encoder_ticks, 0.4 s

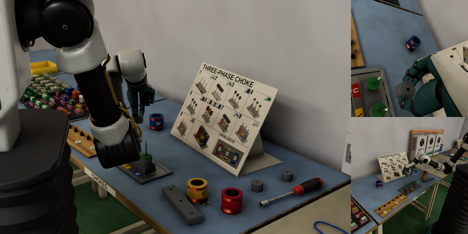R joints 12 14 105 4 -81 16, 496 -323 155, 0 0 -100, 97 -24 0, 25, tips 15 26 124, 24 66 125, 6 67 125, -10 43 56, -22 42 51. Torso joints 447. Base. Camera -873 -275 663, 93 -11 -35, -13 -99 -1
2189,2203,3241,2093,1122,2232,25,15,26,124,24,66,125,6,67,125,-10,43,56,-22,42,51,447,0,0,2048

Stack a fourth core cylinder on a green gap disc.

2255,2165,3175,2151,1138,2081,10,16,43,120,23,58,123,5,58,122,-10,43,56,-21,41,51,447,0,0,2048
